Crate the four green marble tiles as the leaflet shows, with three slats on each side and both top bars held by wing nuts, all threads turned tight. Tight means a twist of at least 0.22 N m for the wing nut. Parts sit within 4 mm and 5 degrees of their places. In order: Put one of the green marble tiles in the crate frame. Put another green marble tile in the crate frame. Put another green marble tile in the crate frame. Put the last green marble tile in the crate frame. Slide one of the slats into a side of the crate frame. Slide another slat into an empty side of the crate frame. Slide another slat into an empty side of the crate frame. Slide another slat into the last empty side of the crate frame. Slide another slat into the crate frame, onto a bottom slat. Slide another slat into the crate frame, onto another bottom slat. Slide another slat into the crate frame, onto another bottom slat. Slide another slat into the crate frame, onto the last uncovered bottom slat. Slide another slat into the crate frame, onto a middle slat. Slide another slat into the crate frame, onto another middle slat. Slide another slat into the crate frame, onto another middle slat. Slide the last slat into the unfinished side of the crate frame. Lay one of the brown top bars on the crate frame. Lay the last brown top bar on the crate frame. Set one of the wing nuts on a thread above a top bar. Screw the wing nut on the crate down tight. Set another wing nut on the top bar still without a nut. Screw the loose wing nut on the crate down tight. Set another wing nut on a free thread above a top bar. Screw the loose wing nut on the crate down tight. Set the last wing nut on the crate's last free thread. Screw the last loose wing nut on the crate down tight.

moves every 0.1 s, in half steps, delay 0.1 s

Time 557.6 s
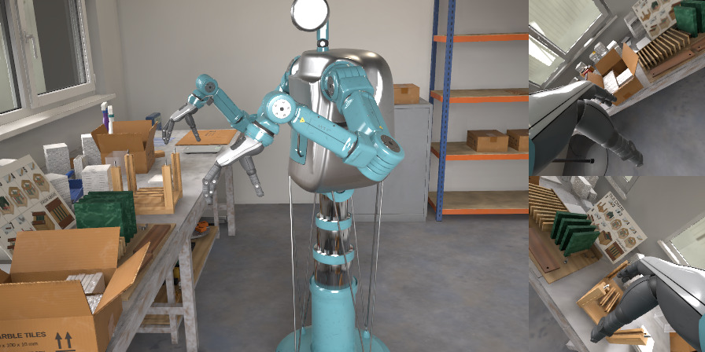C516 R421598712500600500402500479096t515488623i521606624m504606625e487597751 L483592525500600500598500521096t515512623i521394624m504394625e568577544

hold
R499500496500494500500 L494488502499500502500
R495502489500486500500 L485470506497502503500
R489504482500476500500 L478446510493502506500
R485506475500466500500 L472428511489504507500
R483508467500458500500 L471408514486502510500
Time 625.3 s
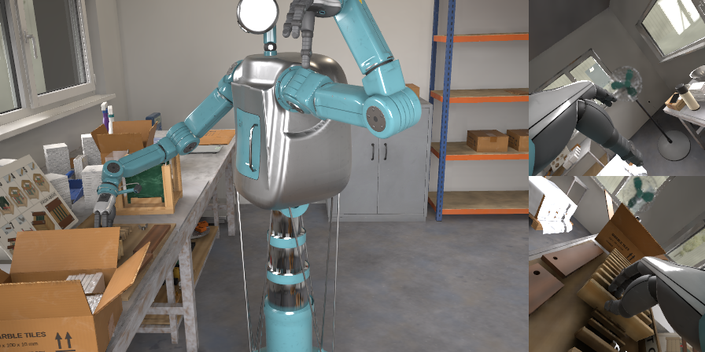C516 R375652611498597474495474404017t514531625i524563625m506563625e426593691 L518511487475586455527551581096t515512623i521394624m504394625e567546514

R501510502t501504499i500498500m500498500
R501506502t501507499i500495500m500495500
hold
R500500500t500504500i500495500m500495500
Rt500498500i500495500m501500500
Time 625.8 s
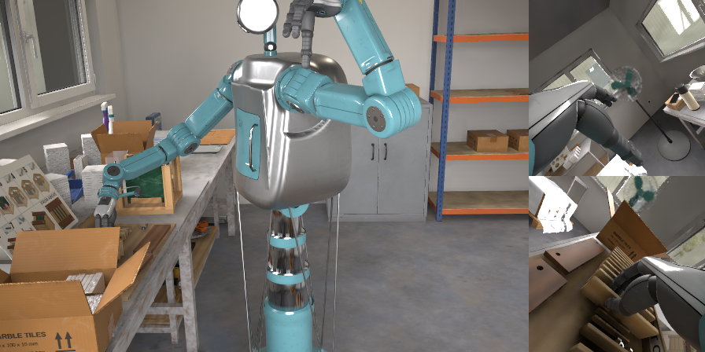C516 R375654611498597474495474404007t515537624i524559625m506559625e426593691 L518511487475586455527551581096t515512623i521394624m504394625e567546514

Rt500502499i500499499m500499499
Rt501508497i499498498m500497498
Rt501514496i499496498m499495498
hold
R500494500504500499500t501511497m499495498
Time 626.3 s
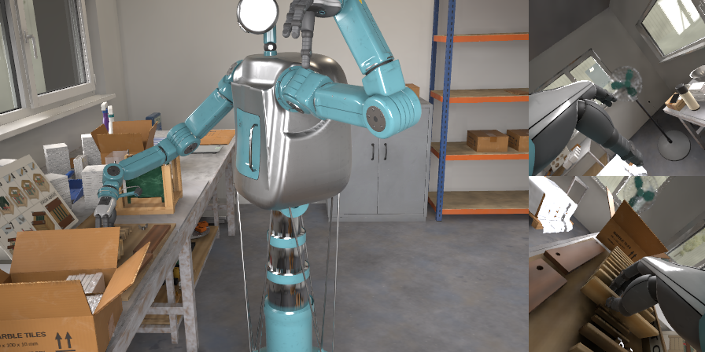C516 R375654611498597474495474404005t515538624i524558625m506558625e426593691 L518511487475586455527551581096t515512623i521394624m504394625e567546514

R499486498510502499500i499494498m500494497
R498480494522500498500
R500474494531500498500t501510496
R499462498527506499500
R497450511518514499500
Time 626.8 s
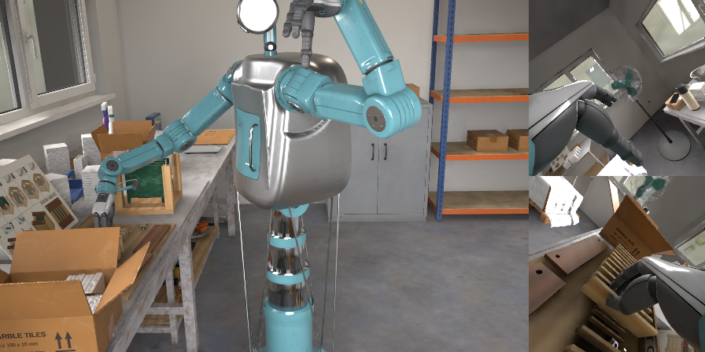C516 R375649611499600490494490401005t515538624i524557625m507558625e421588691 L518511487475586455527551581096t515512623i521394624m504394625e567546514

R492442541512524499500
R487438569508532500500
R485434595504540499500
R485426607500544500500e511466613
R484422614499546502500
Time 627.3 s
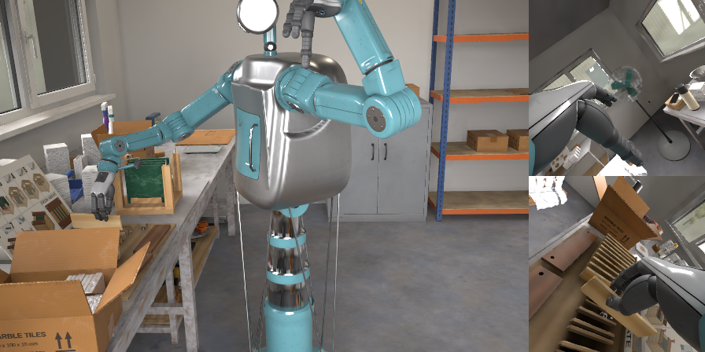C516 R372634627498600499468499405005t515538624i524557625m507557625e421581712 L518511487475586455528551581096t515512623i521394624m504394625e567546514

R484422612497548505500
R484422612499548504500
R482424614499548502500
R482424614499548502500
R483426616501546502500
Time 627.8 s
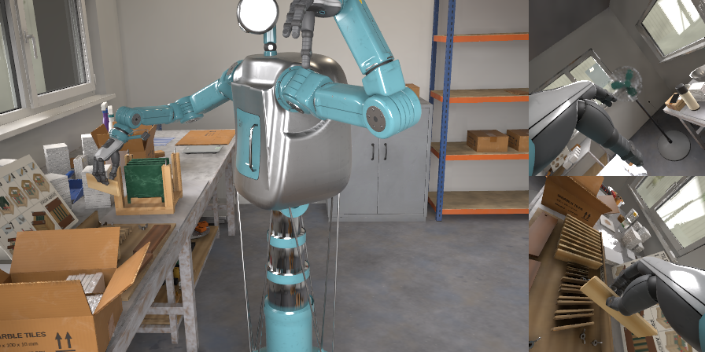C516 R367613657493600499431495428005t515538624i524557625m507557625e429569737 L518511487475586455527551581096t515512623i521394624m504394625e567546514

R482438620501546504500
R479452625501548504500
R478470632501548504500
R477486634503546503500
R477496634503546503500
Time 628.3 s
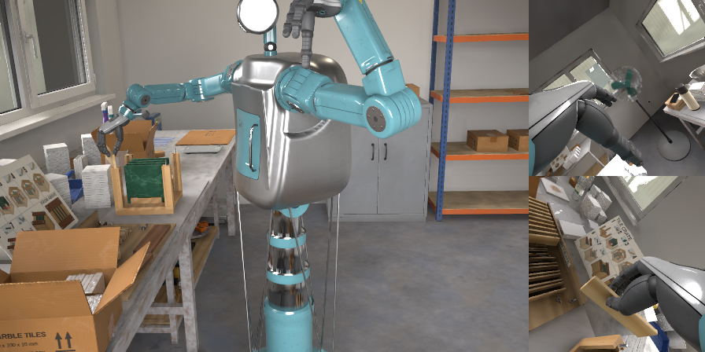C516 R362601690491600503408492462005t515538624i524557625m507557625e440551752 L518511487475586455527551581096t515512623i521394624m504394625e567546514

R478500632503546503500
R481502619503542503500
R485506601502534501500
R490518571502520501500
R493526543
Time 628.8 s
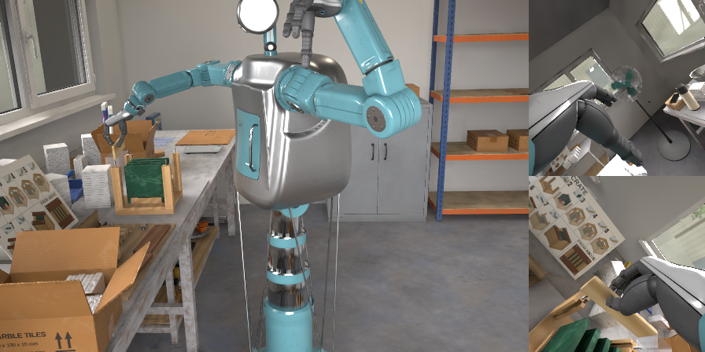C516 R357601720490599508400491497005t515538624i524557625m507557625e446540756 L518511487475586455527551581096t515512623i521394624m504394625e567546514

R497522519
hold
hold
R500500500500502500500
R500500500
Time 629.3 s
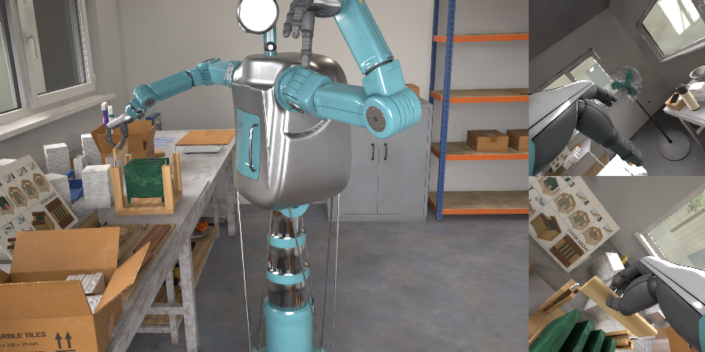C516 R357605724490599509400490499005t515538624i524557625m507557625e447540756 L518511487475586455527551581096t515512623i521394624m504394625e567546514

hold
hold
R501510498
R503520497
R504524499
R502518499
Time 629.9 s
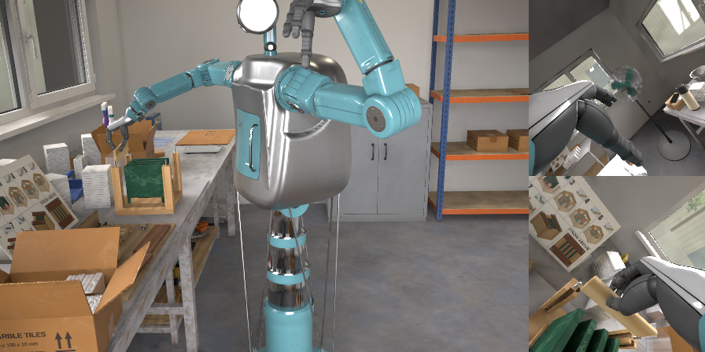C516 R357608724490599509400490499005t515538624i524557625m507557625e446541756 L518511487475586455528551581096t515512623i521394624m504394625e567546514

R499512498
R499510496
R499508496
R499508498
R500508500498500501500
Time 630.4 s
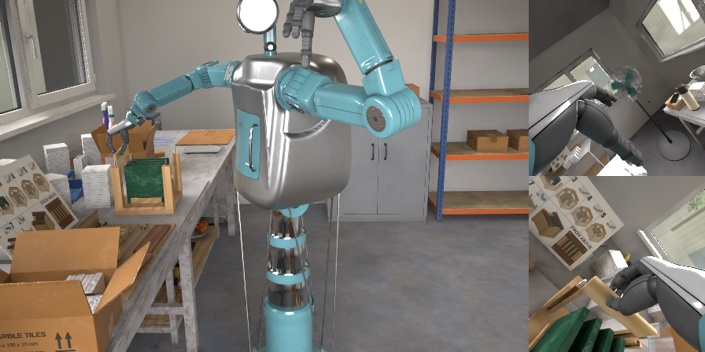C516 R357611723490599509400490499005t515538624i524557625m507557625e446543756 L518511487475586455527551581096t515512623i521394624m504394625e567546514

R500512500
R501518502496500501500
R501522502494500500500
R501516502
hold
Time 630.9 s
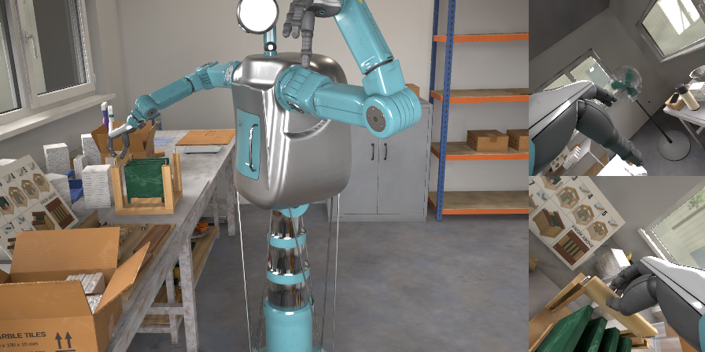C516 R357615724490599505400490499005t515538624i524557625m507557625e445544756 L518510487475586455527551581096t515512623i521394624m504394625e567546514

hold
hold
hold
R500508500500500494500
R499518498498500484500
R498522499498500476500
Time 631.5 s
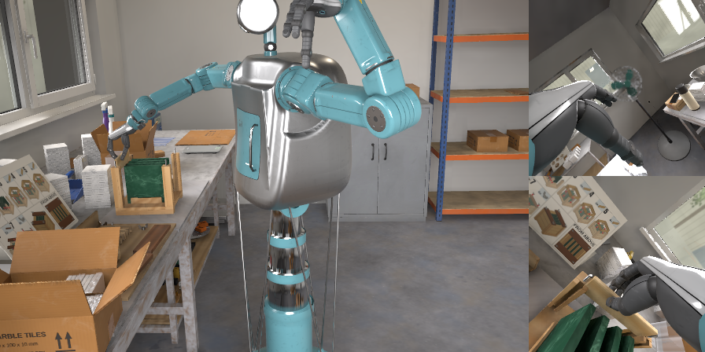C516 R357616724495600505400495500005t515538624i524557625m507557625e445546755 L518511487475586455527551581096t515512623i521394624m504394625e567546514

R495522497498500469500
R491524498496500462500
R491528498495502456500e451560453
R489534499496502453500e441554439
R491544498497500455500t502512496m499496499
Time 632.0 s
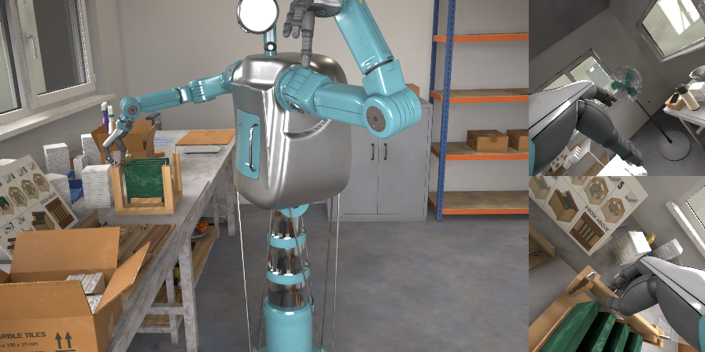C516 R356623724529596501404529500005t515537624i524557625m507557624e434560745 L518510487475586455527551581096t515512623i521394624m504394625e567546514

R495562497497498472500
R499578496499500488500
R501582498501500498500
R501576498
R501564498
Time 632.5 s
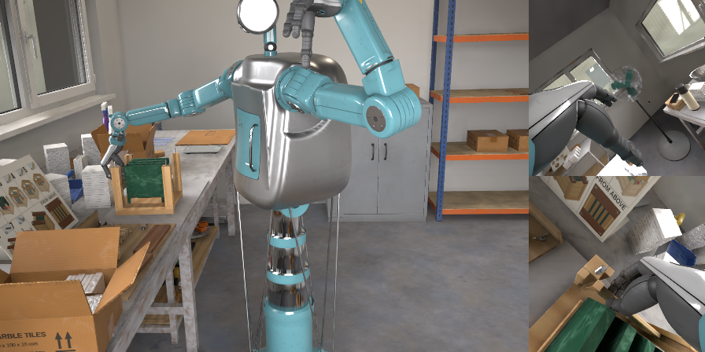C516 R356640723540591500409540499006t514536624i524556625m506557624e428570735 L518510487475586455527551581096t515512623i521394624m504394625e567546514

R501554498
R501544498
R501534498
R501520498
hold
